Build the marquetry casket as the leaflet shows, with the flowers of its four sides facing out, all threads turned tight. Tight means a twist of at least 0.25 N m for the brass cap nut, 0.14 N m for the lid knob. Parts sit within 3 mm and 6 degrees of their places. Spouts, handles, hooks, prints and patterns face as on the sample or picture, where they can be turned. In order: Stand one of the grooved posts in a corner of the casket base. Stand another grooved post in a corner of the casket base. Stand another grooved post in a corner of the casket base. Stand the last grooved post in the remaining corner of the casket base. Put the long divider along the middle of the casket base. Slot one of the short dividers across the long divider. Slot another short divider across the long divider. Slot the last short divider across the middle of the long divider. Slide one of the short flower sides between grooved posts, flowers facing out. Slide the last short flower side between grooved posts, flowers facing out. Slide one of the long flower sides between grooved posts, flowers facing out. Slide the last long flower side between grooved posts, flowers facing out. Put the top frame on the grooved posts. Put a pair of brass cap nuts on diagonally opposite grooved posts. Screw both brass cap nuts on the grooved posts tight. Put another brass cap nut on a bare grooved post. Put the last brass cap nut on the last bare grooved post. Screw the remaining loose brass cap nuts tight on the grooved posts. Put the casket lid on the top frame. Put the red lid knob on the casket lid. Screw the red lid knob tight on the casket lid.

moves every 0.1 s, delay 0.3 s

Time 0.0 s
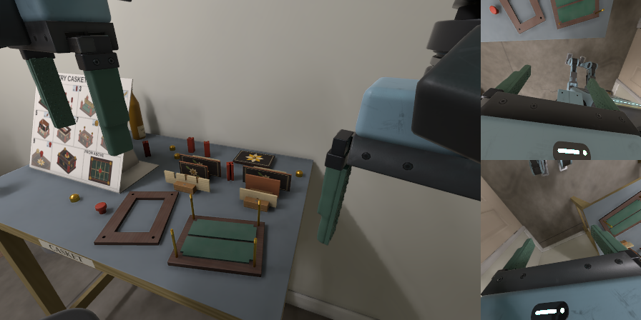C528 R534541279500600500419500559110e593506232 L464527308500600500581500441110e394491282 E535529

hold
R500498500e501502503 L500498500e499501504
R500492500e501504507 L500492499e497501511
R499485500e500501509 L499485499e497496514
R499478499501500499500e499495507 L499479500501500500500e497489511
R499473499e497490506 L499474499e498484508
R499472499e496487504 L499473498e499481505
R500476499500500500500e496485501 L500476499500500499500e499480502
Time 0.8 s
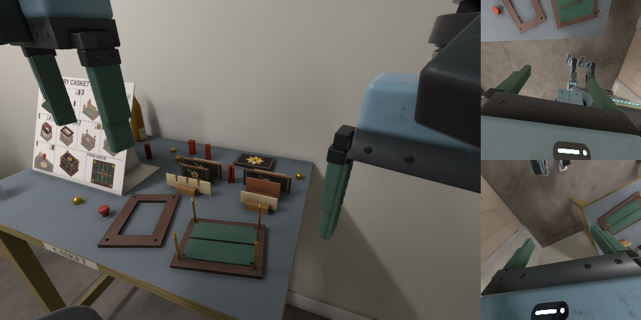C528 R535540280500600501419500559110e594511236 L465527309500600501581500441110e394495287 E535529

R500479500e497484499 L500479500e498479500
R499479499501500500500e496483498 L500479499e498478500
R499478499e496482497 L499479499e498477499
R500478499e495481496 L499478499501500500500e499476497
R500479500e494481495 L500479500e499476496
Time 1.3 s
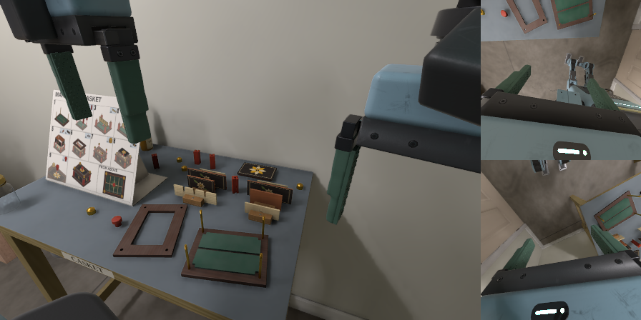C528 R538540285501600502419499559110e595516241 L468527313501600501581500441110e397497293 E535529

R500481500500500499500e494483495 L500481500e499476496
R500482500e493483494 L500482500e499476496
R500482500e492484492 L500482501e500475495
R501485501499500501500e492486491 L501485502499500500500e501475495
R502492502e492490490 L502490503499500501500e503478496
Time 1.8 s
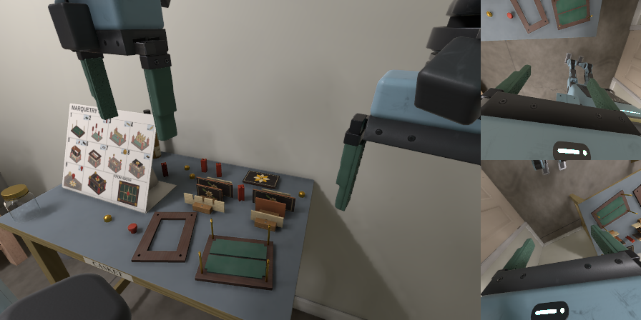C528 R544542292501600502419500559110e597520246 L473529321501600502581500441110e402498299 E535529

R503500504499500501500e495500496 L503498504499500501500
R502504503499500501500 L503503504499500501500
hold
hold
hold
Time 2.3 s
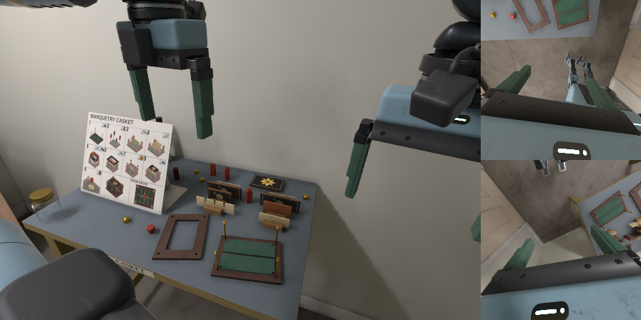C528 R551548302499600500419500559110e601526252 L481534331499600500581500441110e410497307 E536528

L480508496500497500460
R500499500 L462520497500493500460
L454524498500492499460
L453524498500492499460
L454524496500492500471e465548497
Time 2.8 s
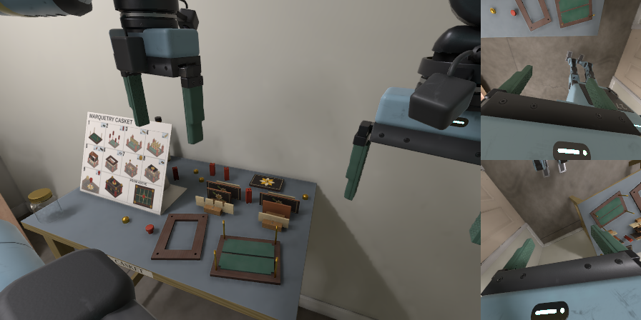C528 R551547302500600500419499559110e600526252 L472538330499600500584500445090e402503307 E535529

L457523496500492501500e470554500
L467517497500494501500e480547503
L476512498500496501500e487528497
L480510498500496501500e487514487
L480510498500496501500e487508482
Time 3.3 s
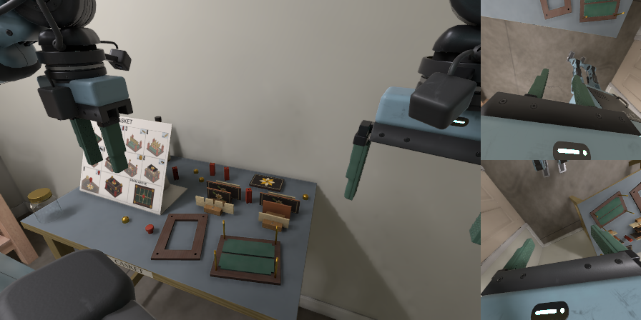C528 R550547301500600500419500559110e600525252 L450550329501600500590499457047e385530307 E535529

L479511499500496500500e486503475
L475513500500495500500e483492461
L471516501500493500500e484483450
L473518508500491500500e491479454
L478519518500488500500e500477470
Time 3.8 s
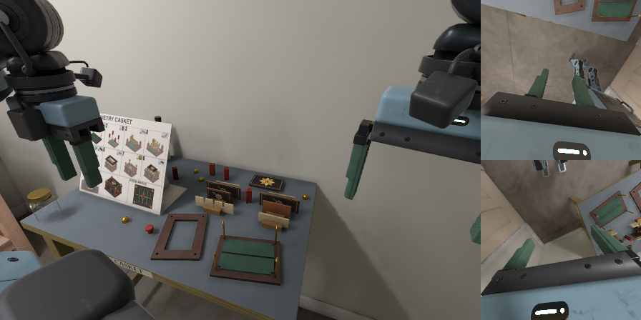C528 R551547301500600500419500559110e600525252 L439556328500600500593500464047e377534295 E535529

L486519531500485500500e506481494
L493517542501483500500e507492516
L498518547500482500500
L500517548500481500500
L501517548500481500500
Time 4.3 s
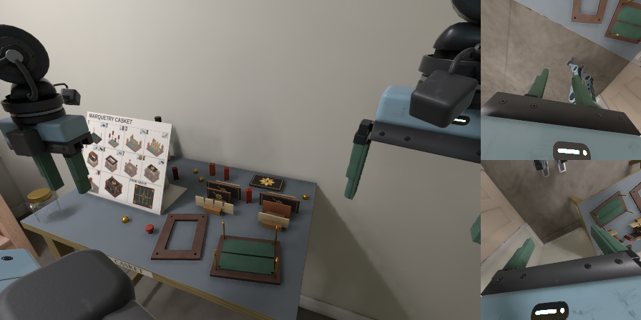C528 R550547301500600501419500559110e600525252 L429566341500600500599500487047e376525285 E535529

L501516548501481500500
L501515544501483500500
L501513538501485500500
L502512533500487500500
L501511529500488500500e513509522
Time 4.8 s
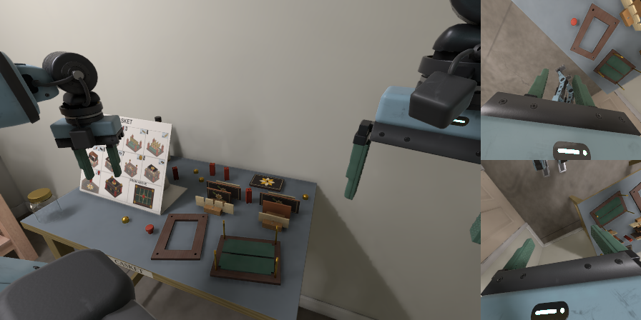C528 R551547301500600500419500559110e600525252 L429575366501600500598499521047e382532305 E535529

L500510527500489500500e514489514
L501507526501490500500e517477512
L502508525501490500500e519475511
L501509527501490500500e521480513
L501510529501489500500
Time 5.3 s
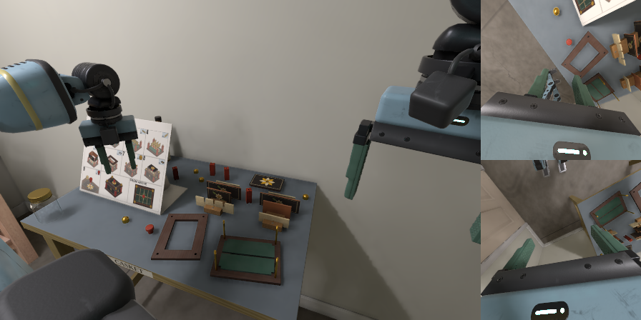C528 R551547301500600500419500559110e600525252 L429581382501600499591500542047e390532315 E535529

L501507521501492500500
L501502509
L500500501
hold
hold
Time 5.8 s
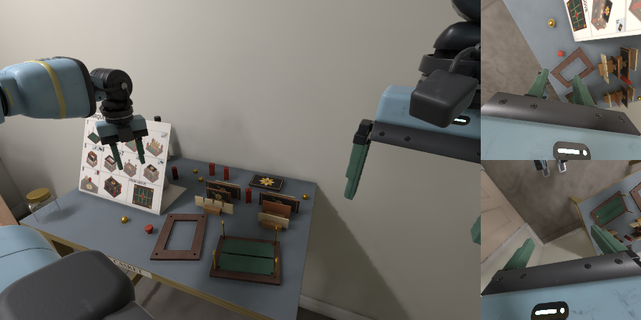C528 R550547301500600500419500559110e600525251 L429584392500600500583500555047e399525321 E535529

hold
hold
hold
L498500499
L497500498500499499500
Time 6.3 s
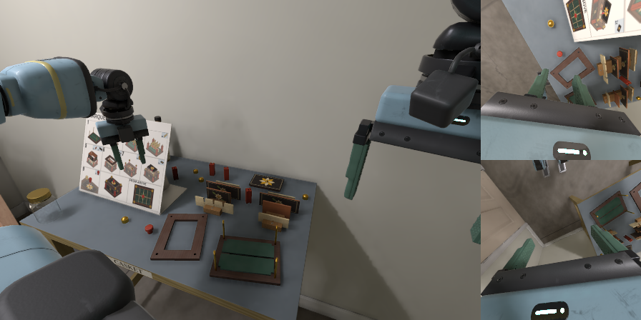C528 R550547301500600500419500559110e600525251 L429585392500600501584499555047e399526321 E535529

L496500498499498499500
L495500497499498499500
L494500496500498499500
L493500496500498499500e494501495
L492501495499497498500e495499495
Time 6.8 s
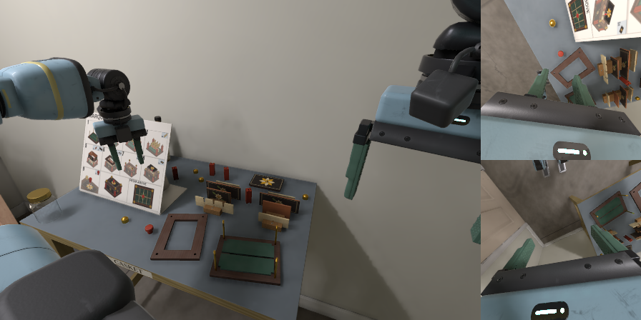C528 R550547301500600500419500559110e600525251 L428585391502600500582499557047e397527320 E535529

L492501494499497498500e493503495
L493504493498497498500e492507495
L493503493498497497500e491507493
L493503493499496497500
L494505492498496497500
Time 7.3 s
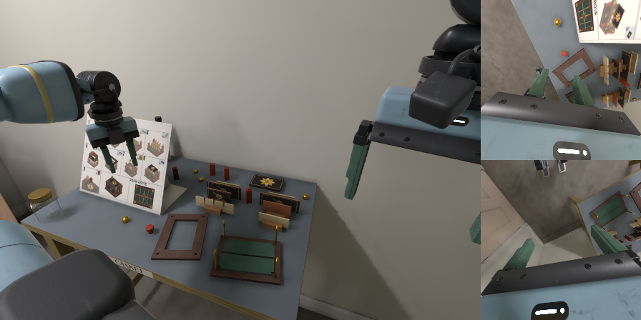C528 R551547302500600500419500559110e600525252 L424586389505600498579497561047e394529318 E535529

L495506491498497497500
L497507491498498496500
L499508491497498496500e492513495
L501508491497497496500e493514497
L504509491497498495500e493516497
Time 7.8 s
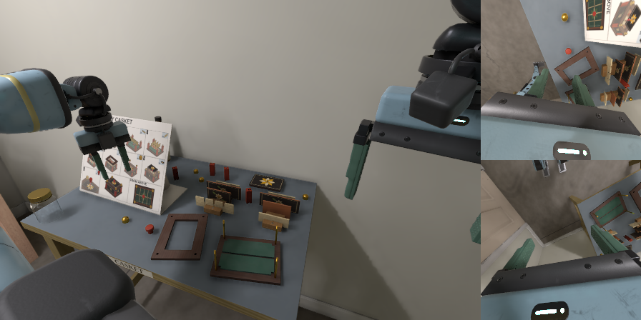C528 R550547301500600500419500559110e600525252 L421588385512599496575494565047e389534314 E535529

L506509491497499495500e494517498
L508510491496499495500e496515499
L512509492496500495500e498516501
L515508493497501496500e499517502
L517508493497502496500e501517503
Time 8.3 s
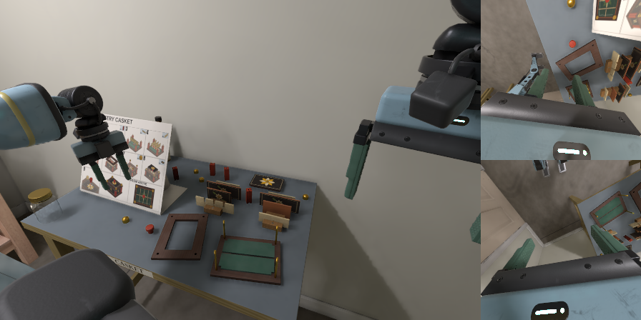C528 R551547302500600500419500559110e600525252 L424593380521597490572491568047e385542313 E535529

L519506494497502495500e503516504
L522506494497503496500e503516508
L524502494497504496500e505513507
L526502494497504497500
L526499495498504498500
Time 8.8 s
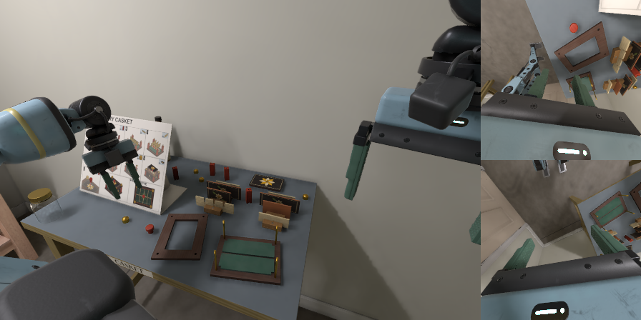C528 R551547302500600501419500559110e600525252 L433596376528595484574489566047e386551315 E535529

L527496496499505498500e509509511
L527495496499506498500e510506511
L531491495500507498500e513504514
L532490495501507499500e513502513
L528488495501507501500e513500512
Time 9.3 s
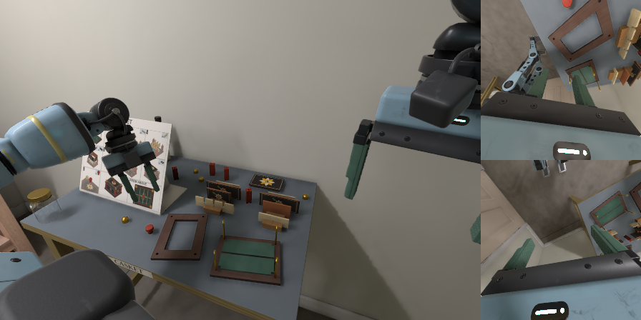C528 R550547301500600500419500559110e600525252 L446596373530593479579488560047e390556320 E535529

L525488495501507501500e514498513
L524487496502506501500e513496512
L522485496502506502500e513493511
L521484495503506503500e514491511
L519482495504505503500e512489509
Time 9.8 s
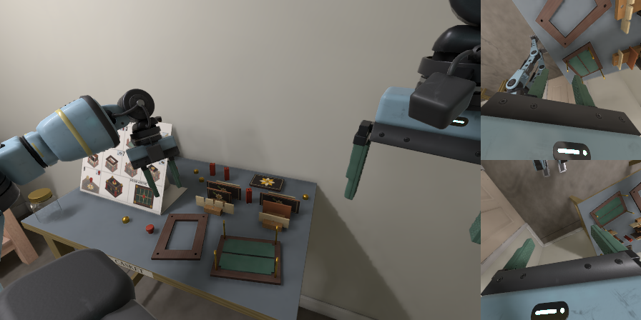C528 R551547301500600500419500559110e600525252 L462590371527594477586488549047e397556327 E535529

L517483495504505503500e511489508
L515484496504505504500e512488508
L513483497504504504500e512486507
L511483496504503504500e510486505
L510483496504503504500e509486504
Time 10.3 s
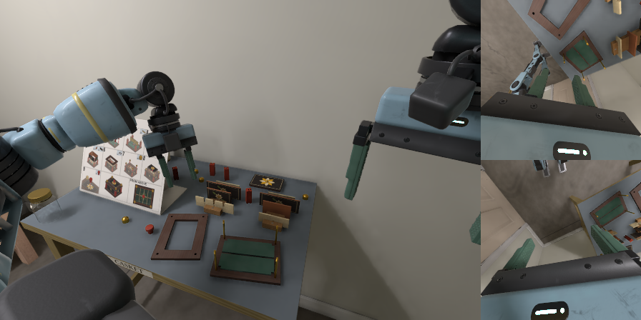C528 R550547301500600500419500559110e600525252 L471580368518597481591490540047e404550332 E535529

L508484496505503504500e509486504
L507485497505503504500e508486503
L505485497504502504500e506486501
L504485497504501504500e505486500
L503487497504501503500e503487499
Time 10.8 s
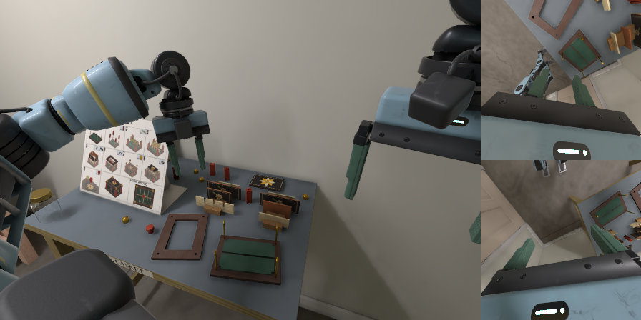C528 R551547302500600500419500559110e600525252 L476572366510599489594495534047e409543334 E535529

L502489497504501503500e504489500
L502490498503501503500e503490499
L501490499503500503500e503491499
L501492499503500502500e502492499
L501495498502500502500e503494500
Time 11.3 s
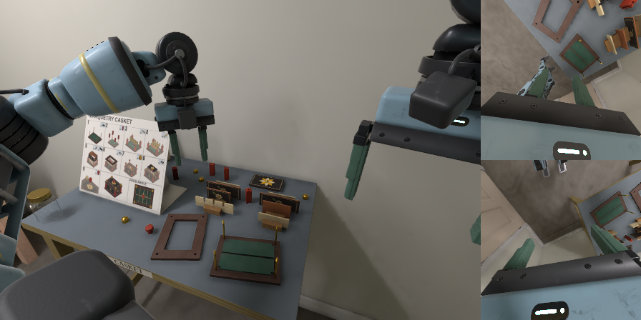C528 R550547301500600500419500559110e600525252 L478565365503600496595498532047e411536333 E535529

L500495499e501495499
L500495500501500501500
hold
hold
hold
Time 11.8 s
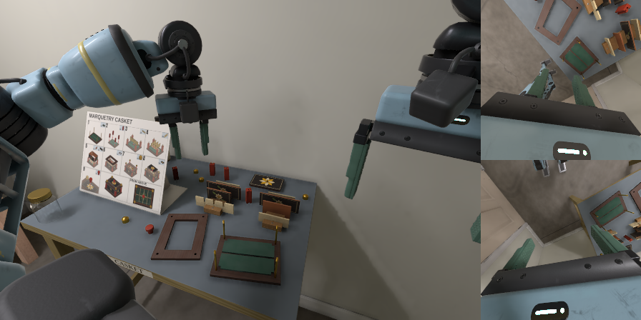C528 R551547301500600500419500559110e600525252 L478562364500600499595500532047e412532333 E535529

R500500500500500500460
R500500500500500500460
R500500500500500500460
R500500500500500500460
R500500500500500500472
hold
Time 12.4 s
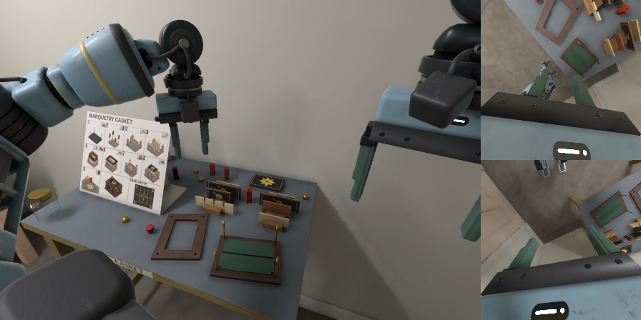C528 R551547301500600500419500559082e600525252 L478561364500600500595500532047e412532333 E535529

hold
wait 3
B501501502
B502505506
L499500500 B504510512
B506516519
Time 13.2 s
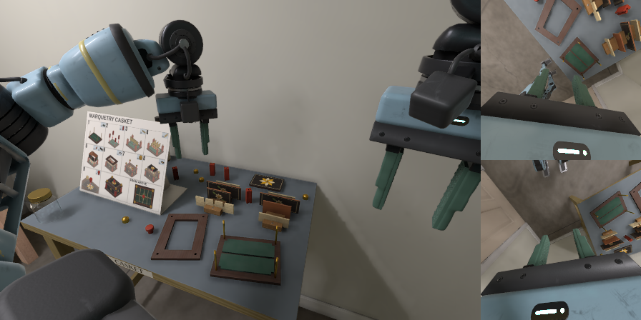C528 R551547301500600500419500559046e600525252 L478562364500600500595500532047e412532333 E535529

L498501502 B508521526
B510525532
B512529536
B513532540
B513535543
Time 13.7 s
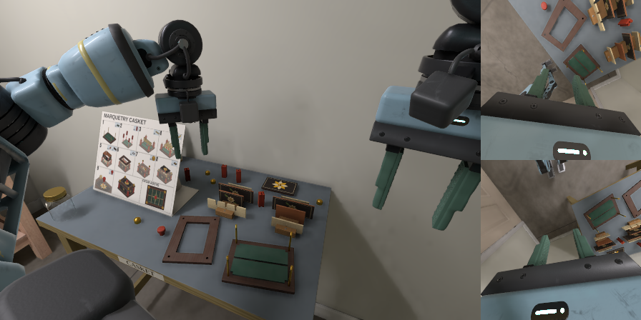C528 R550547302500600501419499559046e599525255 L478561364500600500595500532047e410532334 E535529

B514536545
B514537546
B514537546
B514537545
B513535543
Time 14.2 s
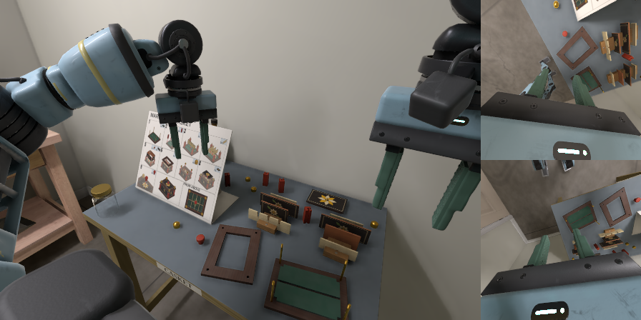C528 R551547301500600500419500559046e599525255 L478562364500600500595500532047e409532333 E535529

B512532541
B511529537
B510525532
B509521526
B507516520
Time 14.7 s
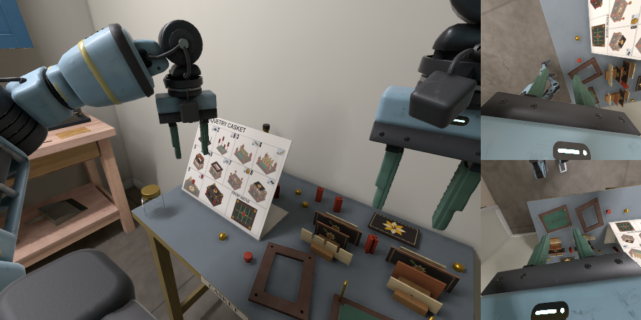C528 R551547301500600500419500559046e599525254 L478562364500600500595500532047e410532333 E535529

B504511513
B502506507
B504503505
B511504511
B522510522
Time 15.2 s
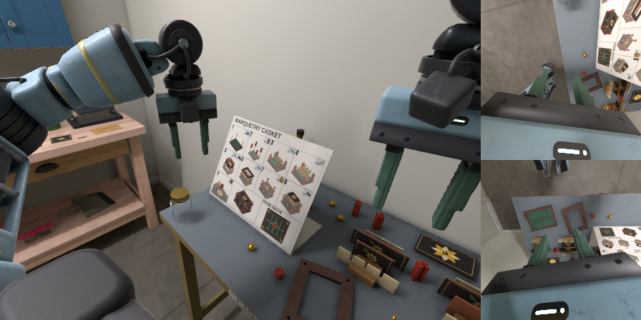C528 R551547301500600500419500559046e600525251 L478562364500600499595500532047e412532333 E535529

B533516534
B542521544
B550525552
B555528557
B557529560
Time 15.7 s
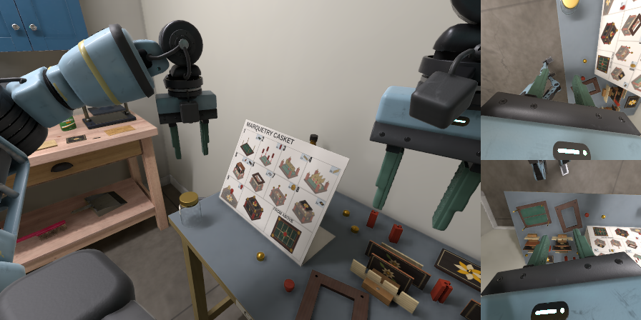C528 R551547302500600501419499559046e600526257 L478561364500600500595500532047e411533335 E535528

B558530561
B557529560
B553527556
B547524550
B540520542
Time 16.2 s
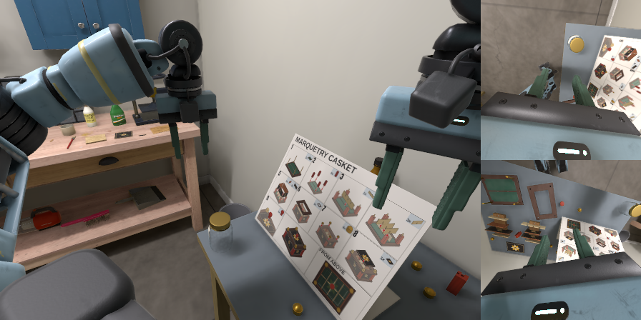C528 R550547301500600500419500559046e600525257 L478561364500600500595500532047e410532334 E535529

B532516533
B521511523
B510505511
hold
hold
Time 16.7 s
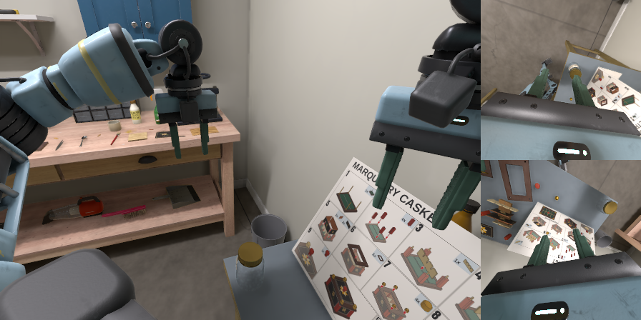C528 R550547301500600500419500559046e600525252 L478562364500600499595500532047e411532333 E535529

hold
hold
hold
hold
hold
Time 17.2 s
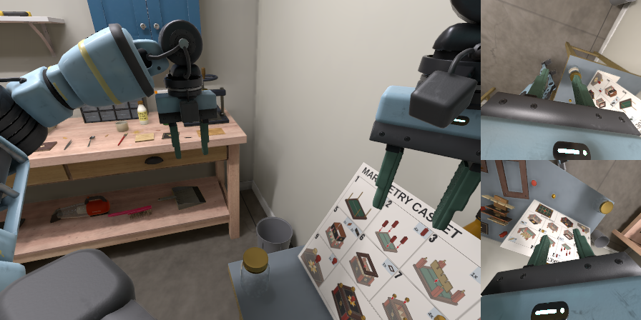C528 R551547302500600501419499559046e600525252 L478561364500600500595500532047e412533334 E535529

R526495499500506500500e513486483
R551491501500512500500e522473466
R561488501500515500500e521470461
R559488500500514500500e513472465
R559494501500514500500e510478469
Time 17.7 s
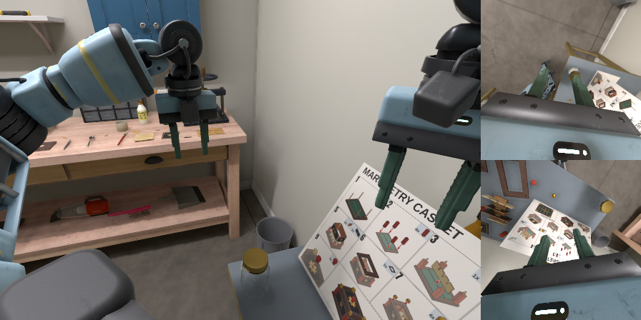C528 R558546301500600500423500564046e605520245 L478561364500600500595500532047e413532333 E535529

R560496502501514500500e510487476
R562500502500515500500e512501485
R563501502500515500500e511507492
R563499502500514500500e507505495
R562500501500514499500e504505500 L500500500
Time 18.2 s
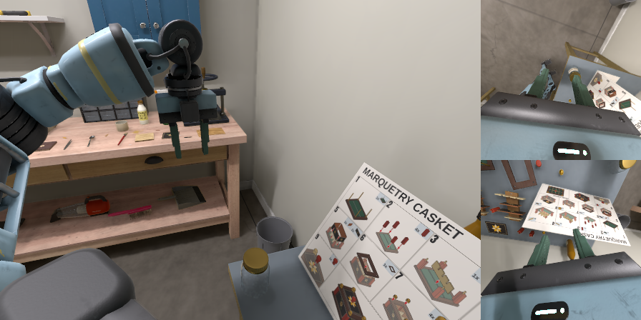C528 R590542302500600501442499582046e612512231 L478562364500600500595500532047e413533333 E535529

R561502502500514499500
R559502502500514499500
R551512502500514499500
R540523502500514499500
R525537501500514499500
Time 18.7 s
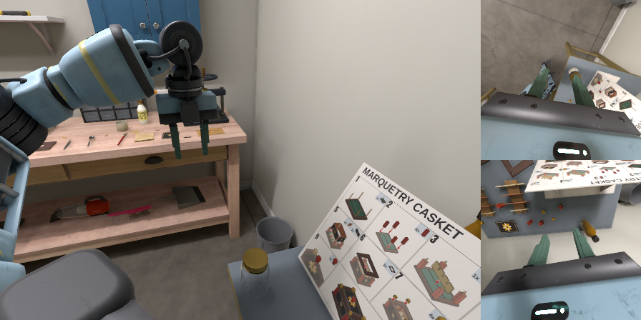C528 R624542303499600501466499594046e613515232 L478562364500600500595500532047e412532333 E535529

R513549501500514500500
R505558500500514500500
R501561500500514500500
R499562500500514500500
R499562500500514500500
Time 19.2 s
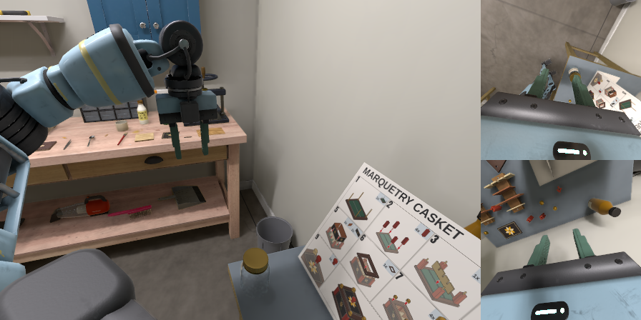C528 R640561303500600500492500600046e620526230 L478562364500600500595500532047e412532333 E535529

R499562500500514500500
R499561500500515500500
R497560500500515500500
R494557500501514500500
R483548500501514500500
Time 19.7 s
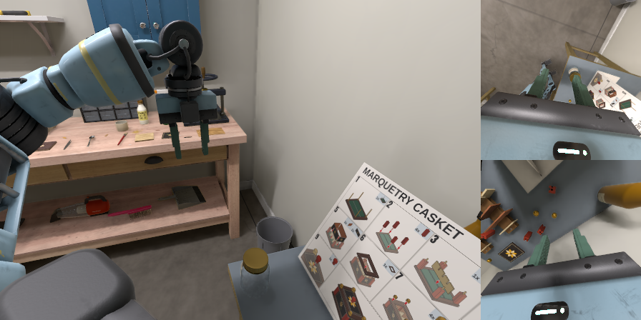C528 R640594303500600500519500598046e626540227 L478562364500600500595500532047e412532333 E535529

R471538500500514500500
R458525500500513500500e499503503
R453516499500512500500
R469507499500508500500
R489503499
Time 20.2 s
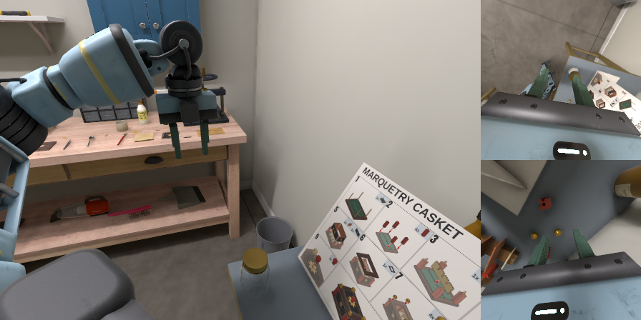C528 R630620303500600500545500590046e627549228 L478562364500600500595500532047e412532333 E535529

hold
hold
R500509501
R500519500500499500500
R500526500
